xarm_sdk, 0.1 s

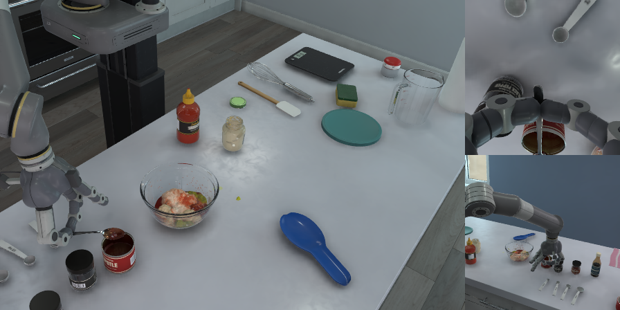R 558 532 76, -5 22 -97, -88 -47 -6, 0, tips 0 -14 158, 30 100 174, 0 7 159, -30 105 172. Camera 908 1151 831, -64 -44 -63, -60 79 7
arm.set_servo_cartesian([558.0, 532.2, 75.5, -176.4, 12.9, -61.0])
arm.set_gripper_position(0)
arm.move_thumb(0.0, -14.1, 157.7)
arm.move_index(30.3, 100.3, 173.5)
arm.move_middle(0.0, 7.0, 159.4)
arm.move_ring(-30.3, 104.6, 172.4)

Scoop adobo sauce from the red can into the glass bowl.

arm.set_servo_cartesian([557.8, 532.4, 75.6, -176.4, 12.9, -61.0])
arm.set_gripper_position(1)
arm.move_thumb(0.0, -11.6, 156.4)
arm.move_index(30.3, 99.6, 174.3)
arm.move_middle(0.0, 2.9, 157.0)
arm.move_ring(-30.3, 110.6, 168.0)
